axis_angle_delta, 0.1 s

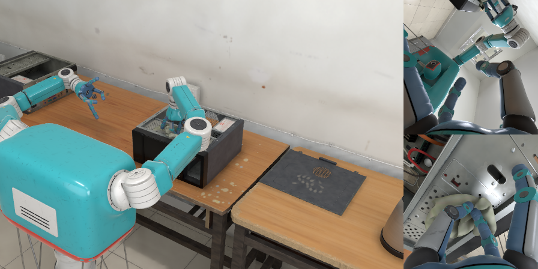R 563 -52 165, 2 0 -100, -100 4 -2, 0, tips 0 -4 124, 75 0 122, 0 8 125, -75 0 122. L 466 276 260, -14 -98 -14, 99 -14 0, 26, tips 0 20 123, 96 0 108, 0 -20 123, -96 0 108. Camera -761 -968 1137, 73 44 -52, 53 -85 3

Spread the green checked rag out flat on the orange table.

right position: 0.0 -1.9 -0.3; rotation: -0.56 0.81 -0.16 0.1; thumb: 0.0 1.1 -0.6; index: 0.1 0.0 0.0; middle: 0.0 -1.7 -1.0; ring: 0.0 0.0 0.0
left position: 0.0 0.0 0.0; gripper: 2.6; index: 0.0 0.0 0.0; ring: 0.0 0.0 0.0
